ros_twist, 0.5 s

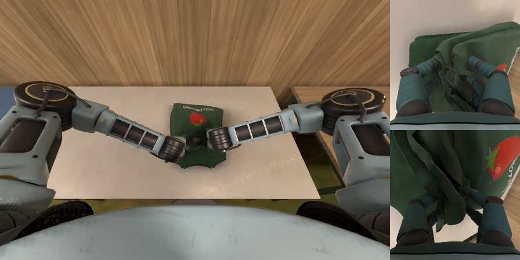R 426 -84 99, 47 -1 -88, 88 7 47, 26, tips 19 -22 131, 19 20 131, -19 21 131, -19 -20 131. L 390 71 97, 47 0 -88, 88 -8 47, 46, tips 18 31 131, 19 -31 131, -19 -31 131, -19 31 131. Base. Head 0 58. Camera 123 0 667, 53 0 -85, 0 -100 0

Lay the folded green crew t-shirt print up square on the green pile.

right_twist: {linear: {x: 0.008, y: 0.000, z: 0.003}, angular: {x: 0.00, y: 0.09, z: 0.00}}
right_gripper: {position: 0.067}
right_thumb: {thumb_x: 0.000, thumb_y: -0.030, thumb_z: 0.000}
right_index: {index_x: 0.000, index_y: 0.033, index_z: -0.001}
right_middle: {middle_x: 0.000, middle_y: 0.032, middle_z: -0.001}
right_ring: {ring_x: 0.000, ring_y: -0.034, ring_z: 0.000}
left_twist: {linear: {x: 0.000, y: 0.000, z: 0.000}, angular: {x: 0.00, y: 0.00, z: 0.00}}
left_gripper: {position: 0.046}
left_thumb: {thumb_x: 0.000, thumb_y: 0.000, thumb_z: 0.000}
left_index: {index_x: 0.000, index_y: 0.000, index_z: 0.000}
left_middle: {middle_x: 0.000, middle_y: 0.000, middle_z: 0.000}
left_ring: {ring_x: 0.000, ring_y: 0.000, ring_z: 0.000}
cmd_vel: {linear: {x: 0.000, y: 0.000}, angular: {z: 0.000}}
head: {pan: 0.00, tilt: 0.00}
